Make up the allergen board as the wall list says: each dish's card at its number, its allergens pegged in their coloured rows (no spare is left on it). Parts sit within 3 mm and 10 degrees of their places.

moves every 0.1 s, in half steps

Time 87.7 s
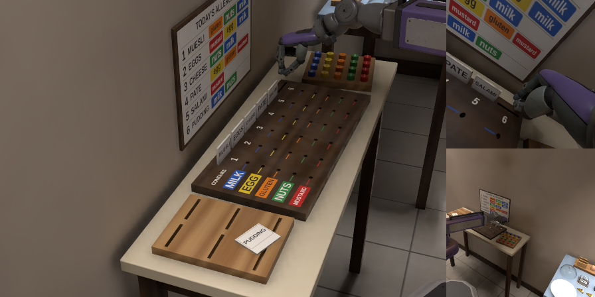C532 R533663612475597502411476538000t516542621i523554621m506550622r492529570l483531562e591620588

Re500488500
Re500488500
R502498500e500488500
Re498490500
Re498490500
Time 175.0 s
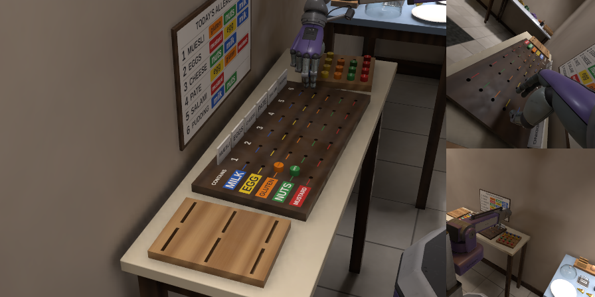C532 R551664603501600498468499405039t515521622i523574623m506574623r492531578l482532570e579610622

R526498625502494500500
R526498623502496500500
R526498625502496501500
R526498623502496501500
R526500623502494500500
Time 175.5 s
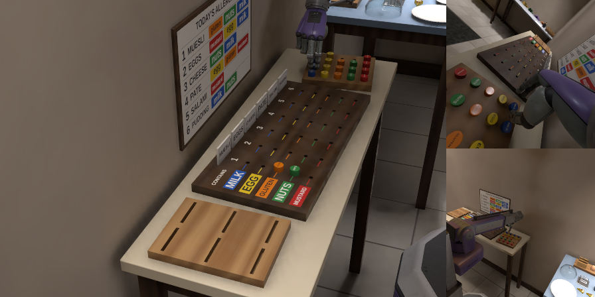C532 R556663630500600499471499404039t515521622i523574623m506574623r492531578l482532570e583610646

R526500623
R525500619502496500500
R523500612502496500500
R520506592502496500500
R515512568
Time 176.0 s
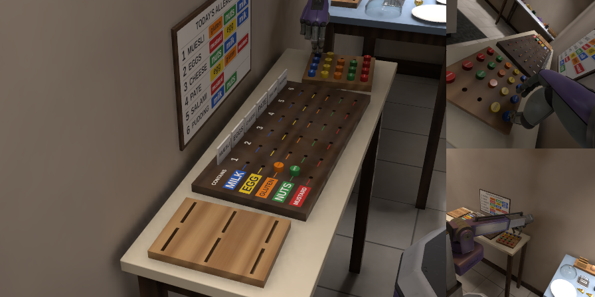C532 R562664658500600499475499403039t515521622i523574623m506574623r492531578l482532570e585610670

R510516543502498500500
R506514523
hold
hold
hold
hold
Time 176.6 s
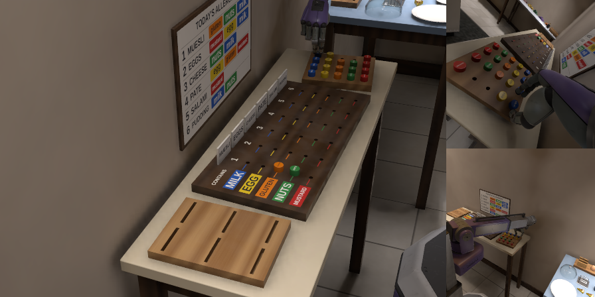C532 R563667662500600500475500403039t515521622i523574623m506574623r492531578l482532570e585612675

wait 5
R502500500
hold
hold
hold
R500504500t500504500i500497500m500497500
R500510502t500506500i500495500m500495500
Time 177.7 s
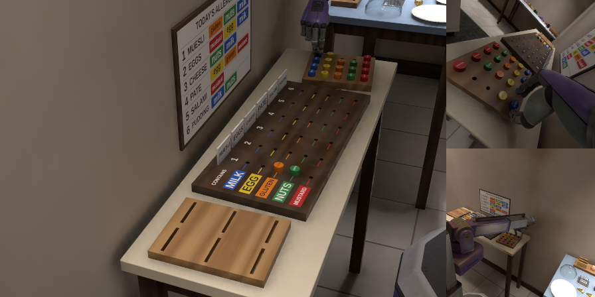C532 R563667662500600500475500403035t515522622i523573623m506573623r492531578l482532570e585613675

R500516502i500495500
R502520501t500505500i500495500m500495500
R502518500t500505500i500495500m500495500
R502512500t500505500i500495500m500495500
Rt500505500i500495500m500495500
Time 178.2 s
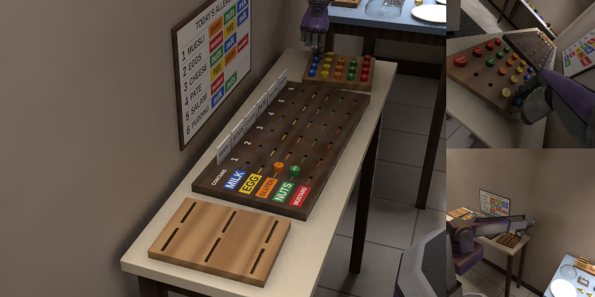C532 R563671663500600500475500403020t515530622i523565623m506565623r492531578l482532570e585616675

Rt500505499i500495499m500495500
Rt500505499i500495499m500495500
Rt500501500m500501500
Rt500503499i500502500m500498499
Rt501508497i499500500m500496498r500499498l501500499
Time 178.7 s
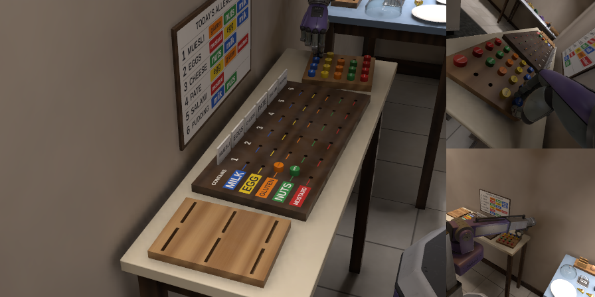C532 R563671662500600500475500403016t515532622i524562622m507563623r492531578l482532570e585616675

Rt501513495i499497499m499492497r500499496l501499496
Rt501513495i499494499m499492497l502499496
Rm499491497r500499496l502499496
Rr500499496l502500496
Rm500492497r500499496l501499496
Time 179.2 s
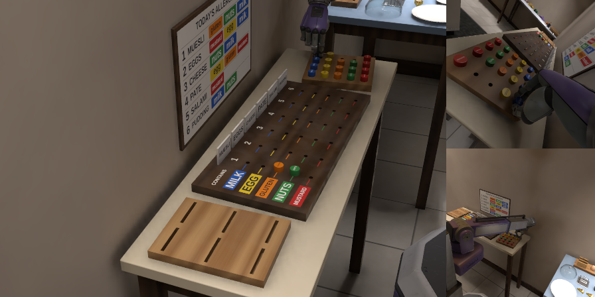C532 R563671662500600500475500403013t516534621i523561623m506562623r492530573l484531564e585616675

Rr500499496l501499496
Rr500499496l500499496
hold
Rt500512496r500499496l500500498
Rr500499496l500501498
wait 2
R500494500r500500497
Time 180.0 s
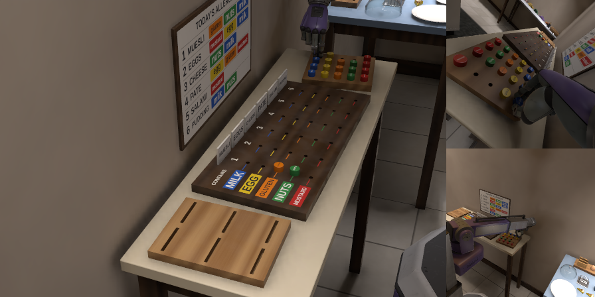C532 R563671663500600500475500403013t515533621i523561623m506562623r492528566l483531557e585616675

R500488500
R500474500
R501462498
R498456490
R492458475502500500500
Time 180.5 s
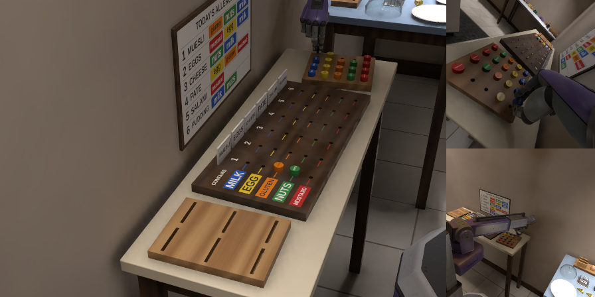C532 R562665662500600500475500403013t515533621i523561623m506562623r492528565l483531557e585611674

R481470449504502499500t499511497r500501498l501500500
R473484422
R464494402504504499500
R459498393504504499500
R457498391504504499500
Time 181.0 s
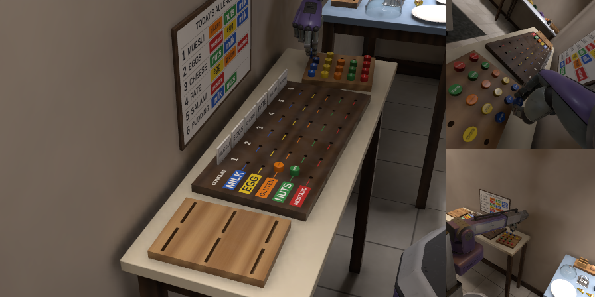C532 R554662641502600504473504404013t514533622i523561622m506562623r493528564l483531556e580607657

R457498389504504499500
R457498389504506501500
R458498389504506501500
R458498389504504501500
R458498387504504499500
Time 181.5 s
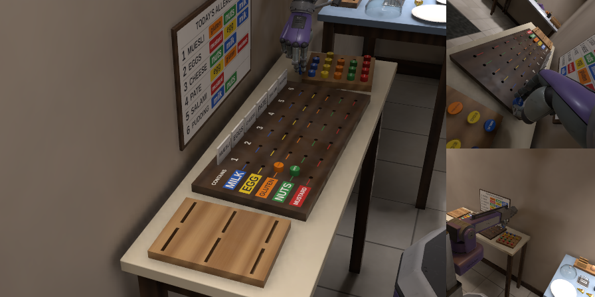C532 R544662615503600508470509405013t514533622i523561622m506562623r493529564l483531556e572606633

R457498389504504499500
R459498389504506499500
R459498391504504499500t501512496
R459500391504504499500
R457500391504504499500
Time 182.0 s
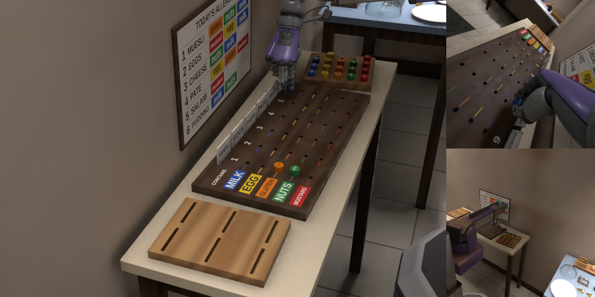C532 R533662589505599513467514407013t514533622i523561622m506562623r493529564l483531556e562605609

R457498389504506499500
R457498389
R459498391504504499500
R459498393504504501500
R459498391504506499500
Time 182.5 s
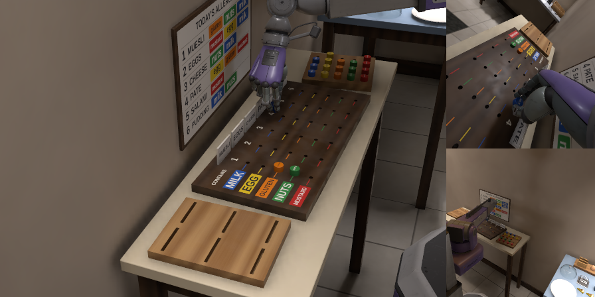C532 R523662562507598517463518409013t514533622i523561622m506562623r493529564l483531556e552605584

R457498391504506499500
R457498389504504499500
R457496391504504499500
R459496393504504499500
R460498396504504499500
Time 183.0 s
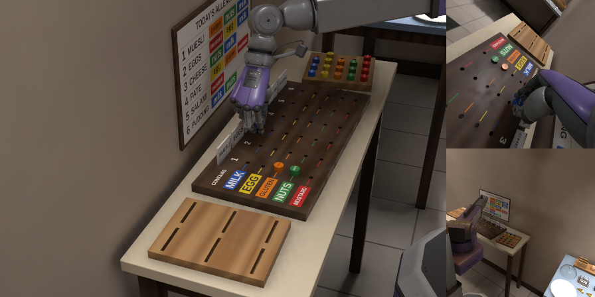C532 R512662536510597520460523411013t514533622i523561622m506562623r493529564l483531556e541604560

R464498404502504500500
R470498421502504500500
R478500442
R487510464
R494522483
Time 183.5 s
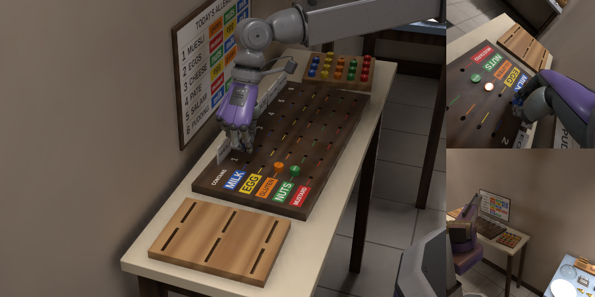C532 R506663520511597522459524412013t514533622i523561622m506562623r493529564l483531556e533604543

R501526494
R501522498
R502512500
hold
R502500501
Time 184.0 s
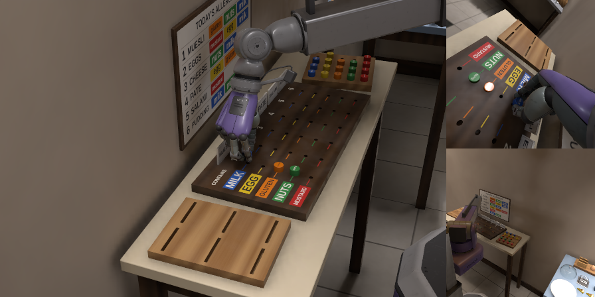C532 R506667520510597522459524412013t514533622i523561622m506562623r493529564l483531556e533609542

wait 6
R503496503
hold
hold
hold
R500500502500502498500
R501502504497502497500
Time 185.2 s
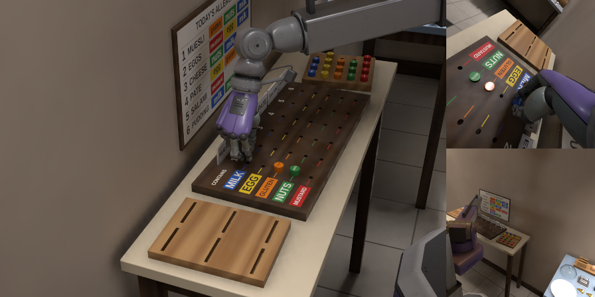C532 R506667520510597522459524412013t514533622i523561622m506562623r493529564l483531556e533609543

R500504502
R500502500
R500502498
hold
R502500500496500501500
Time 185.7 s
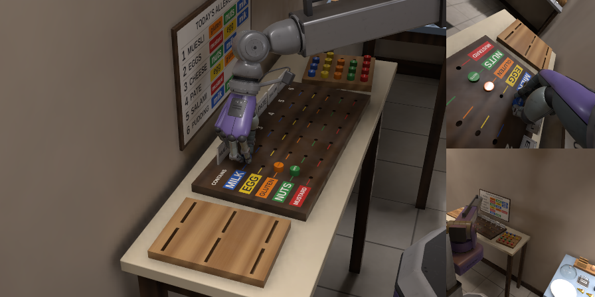C532 R506669520512597520458524412013t514533622i523561622m506562623r493529564l483531556e532610543

R502500501491500504500
R504502507483500508500
R507502513476500512500
R508506515474500512500
R507506513474500512500
